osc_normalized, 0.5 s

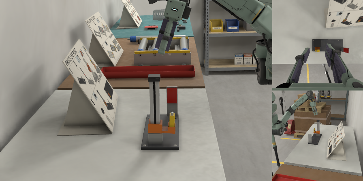R 689 186 322, 30 -9 -95, -26 -96 0, 50. Base. Camera 991 1460 583, -16 -94 -29, -98 18 -4

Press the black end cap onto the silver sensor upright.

[-0.005, 0.001, 0.014, 0.000, 0.000, 0.000, 0.17, 0.000, 0.000, 0.000]
